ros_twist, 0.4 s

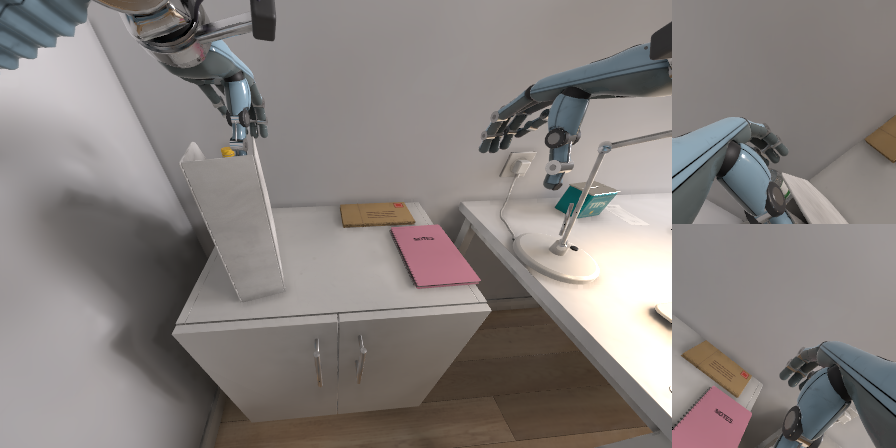R 514 -307 1044, 0 0 -100, 100 0 0, 108, tips 16 23 126, 25 155 127, 7 155 127, -11 156 122, -28 156 103. L 595 105 1055, 0 0 -100, -100 0 0, 108, tips 16 -23 126, 25 -155 127, 6 -155 127, -11 -156 122, -28 -156 103. Camera 206 -7 1173, 79 -6 -61, -8 -100 0

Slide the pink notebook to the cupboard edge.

right_twist: {linear: {x: 0.020, y: -0.005, z: -0.045}, angular: {x: 0.07, y: 0.02, z: 0.02}}
right_gripper: {position: 0.108}
right_thumb: {thumb_x: 0.000, thumb_y: 0.000, thumb_z: 0.000}
right_index: {index_x: 0.000, index_y: 0.000, index_z: 0.000}
right_middle: {middle_x: 0.000, middle_y: 0.000, middle_z: 0.000}
right_ring: {ring_x: 0.000, ring_y: 0.000, ring_z: 0.000}
right_little: {little_x: 0.000, little_y: 0.000, little_z: 0.000}
left_twist: {linear: {x: 0.001, y: 0.000, z: -0.001}, angular: {x: 0.00, y: 0.00, z: 0.00}}
left_gripper: {position: 0.108}
left_thumb: {thumb_x: 0.000, thumb_y: 0.000, thumb_z: 0.000}
left_index: {index_x: 0.000, index_y: 0.000, index_z: 0.000}
left_middle: {middle_x: 0.000, middle_y: 0.000, middle_z: 0.000}
left_ring: {ring_x: 0.000, ring_y: 0.000, ring_z: 0.000}
left_little: {little_x: 0.000, little_y: 0.000, little_z: 0.000}
